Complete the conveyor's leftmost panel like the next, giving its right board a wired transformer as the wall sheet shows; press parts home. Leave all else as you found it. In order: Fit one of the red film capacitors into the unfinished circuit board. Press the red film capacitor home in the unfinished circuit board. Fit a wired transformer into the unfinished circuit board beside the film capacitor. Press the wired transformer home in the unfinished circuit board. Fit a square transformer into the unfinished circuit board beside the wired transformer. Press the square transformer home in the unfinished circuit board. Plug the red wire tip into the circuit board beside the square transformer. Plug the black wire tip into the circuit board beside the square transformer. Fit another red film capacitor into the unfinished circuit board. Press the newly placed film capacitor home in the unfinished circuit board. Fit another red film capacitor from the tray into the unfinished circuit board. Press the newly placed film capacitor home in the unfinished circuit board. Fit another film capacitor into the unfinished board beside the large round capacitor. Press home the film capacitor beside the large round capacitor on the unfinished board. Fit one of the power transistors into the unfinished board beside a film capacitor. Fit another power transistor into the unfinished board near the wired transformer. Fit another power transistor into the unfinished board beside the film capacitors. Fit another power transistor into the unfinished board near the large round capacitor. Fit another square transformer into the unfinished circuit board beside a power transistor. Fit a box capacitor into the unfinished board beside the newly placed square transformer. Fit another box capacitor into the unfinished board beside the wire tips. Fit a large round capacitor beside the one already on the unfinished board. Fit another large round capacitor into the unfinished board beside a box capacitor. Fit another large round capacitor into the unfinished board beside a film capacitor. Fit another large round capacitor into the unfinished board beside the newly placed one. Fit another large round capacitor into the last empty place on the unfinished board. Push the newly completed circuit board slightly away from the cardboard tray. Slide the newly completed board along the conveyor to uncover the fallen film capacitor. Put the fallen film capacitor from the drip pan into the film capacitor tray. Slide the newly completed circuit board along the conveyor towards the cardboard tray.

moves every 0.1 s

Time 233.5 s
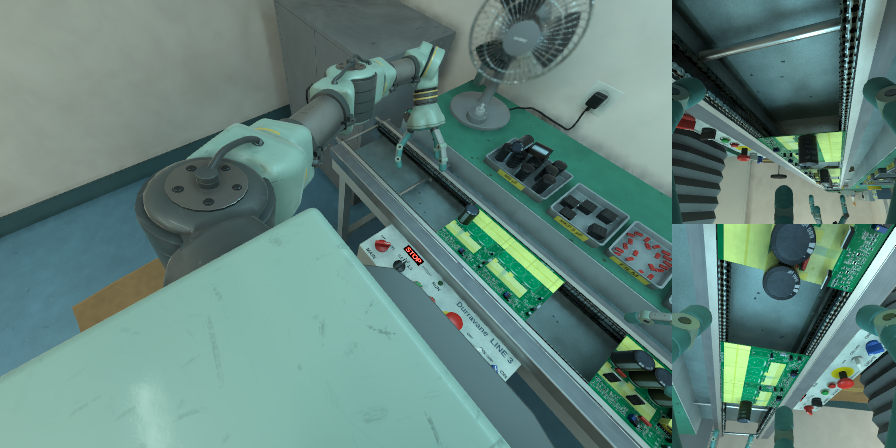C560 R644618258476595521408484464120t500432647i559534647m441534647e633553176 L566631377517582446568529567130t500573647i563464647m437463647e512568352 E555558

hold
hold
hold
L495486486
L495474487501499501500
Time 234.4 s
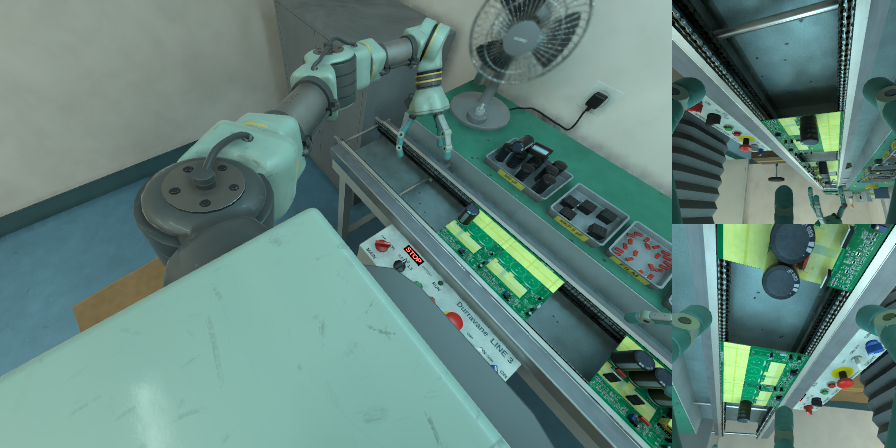C560 R644618258476595521408484464120t500432647i559534647m441534647e633553176 L563619377518584449567527569130t500573647i563464647m437463647e501563356 E555558

L476491481505499504500
L468494479507498505500
L459498477509497506500
L450501475511496506500
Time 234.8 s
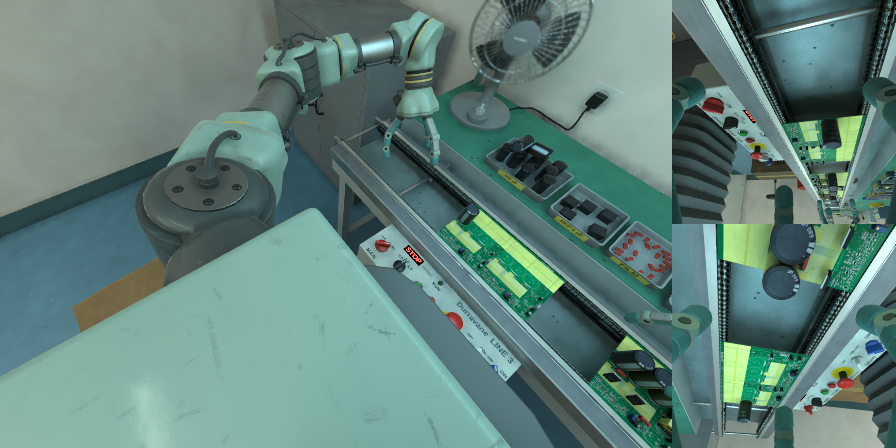C560 R644618258476595521408484464120t500432647i559534647m441534647e633553176 L552617371515590458564524573130t500573647i563464647m437463647e483562359 E555558

L446502474512497506500
L445502474512497506500
L446503473512497507500
L447503472512497507500
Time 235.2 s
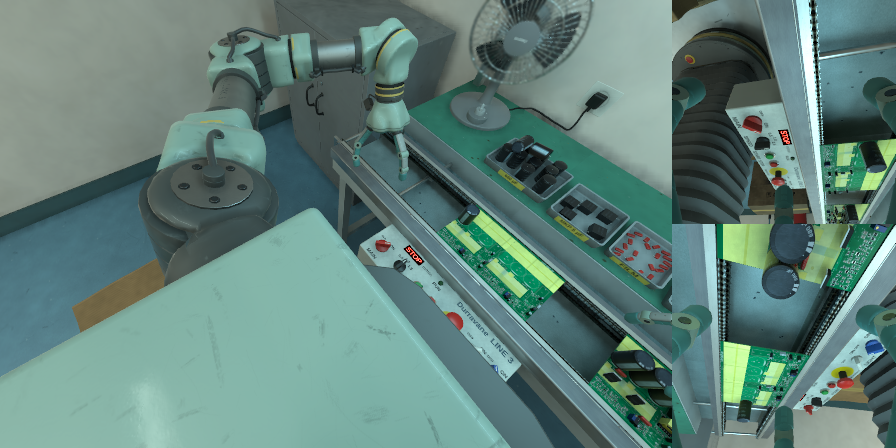C560 R645618258476595521408484464120t500432647i559534647m441534647e634553176 L531618363510596474559516579130t500573647i563464647m437463647e461560357 E555558

L447502472512497507500
L447502472512497506500
L447502472512496506500
L448503471512496506500
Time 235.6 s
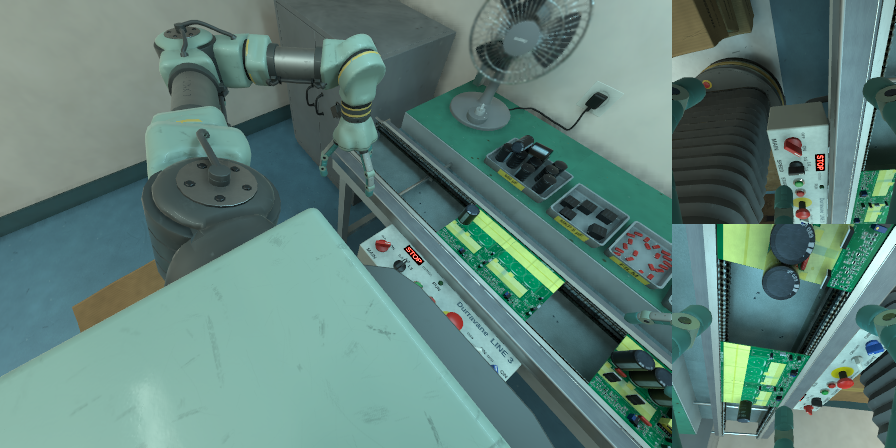C560 R645618258476595521408484464120t500432647i559534647m441534647e634553176 L511619354503600491554506584130t500573647i563464647m437463647e443555352 E555558

L448503471512497506500
L449503471512497506500
L450504472511497506500
L459517478506497506500
